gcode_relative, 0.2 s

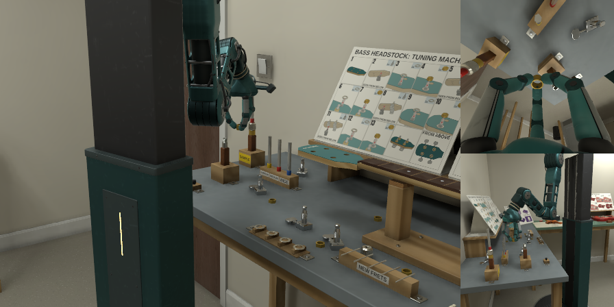R 414 148 1009, 0 5 -100, -100 4 0, 16, tips 0 -17 152, 15 8 152, -14 8 152. Base. Camera -857 -883 1362, 74 62 -26, 64 -77 0

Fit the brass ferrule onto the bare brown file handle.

G91 G1 X-34.9 Y7.9 Z6.0 A-0.3 B-0.2 C1.7 S1.6
